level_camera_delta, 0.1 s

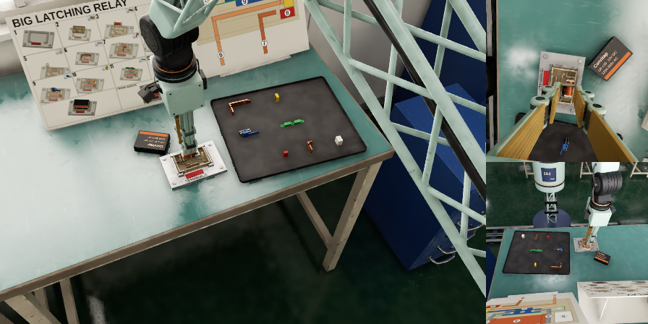R -122 891 717, 2 100 0, -40 1 92, 27. Camera 975, 2 81 59, 100 -2 0

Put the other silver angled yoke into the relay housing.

R495506498499500502496
